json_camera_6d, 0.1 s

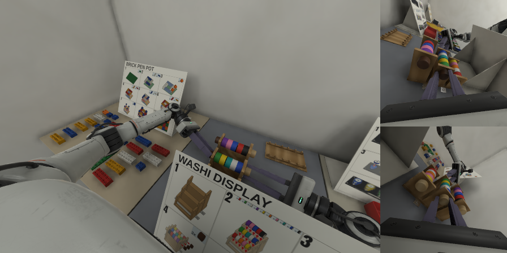R 221 170 474, -68 -27 69, 35 -94 -2, 31. L 84 111 536, 63 72 -28, -43 4 -90, 31. Base. Camera 514, 0 -77 -63
{"right": {"position": [0.221, 0.170, 0.474], "rotation": [-0.650, -0.223, -0.727, 0.349, -0.937, -0.025], "gripper": 0.031}, "left": {"position": [0.084, 0.111, 0.536], "rotation": [0.642, -0.689, -0.337, -0.434, 0.036, -0.900], "gripper": 0.031}, "base": [0.000, 0.000, 0.000]}

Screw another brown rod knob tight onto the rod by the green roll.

{"right": {"position": [0.219, 0.172, 0.474], "rotation": [-0.506, -0.544, -0.669, 0.463, -0.826, 0.321], "gripper": 0.020}, "left": {"position": [0.085, 0.112, 0.539], "rotation": [0.521, -0.645, -0.558, -0.488, 0.311, -0.815], "gripper": 0.020}, "base": [0.000, 0.000, 0.000]}
